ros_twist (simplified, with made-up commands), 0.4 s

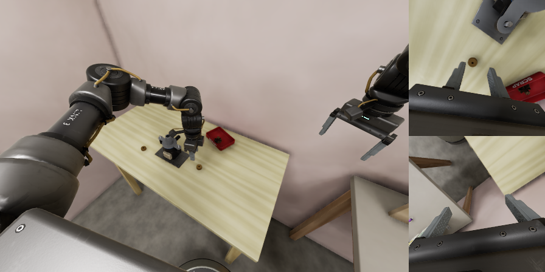R 558 -283 331, 0 0 -100, 64 77 0, 110. L 549 208 105, 0 0 -100, 100 8 0, 46. Base. Camera 128 24 677, 68 21 -71, 30 -95 0

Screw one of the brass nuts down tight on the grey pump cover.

right_twist: {linear: {x: 0.000, y: 0.000, z: 0.000}, angular: {x: 0.00, y: 0.00, z: 0.00}}
right_gripper: {position: 0.110}
left_twist: {linear: {x: -0.010, y: -0.045, z: -0.112}, angular: {x: -0.01, y: 0.00, z: 1.14}}
left_gripper: {position: 0.046}
cmd_vel: {linear: {x: 0.000, y: 0.000}, angular: {z: 0.000}}
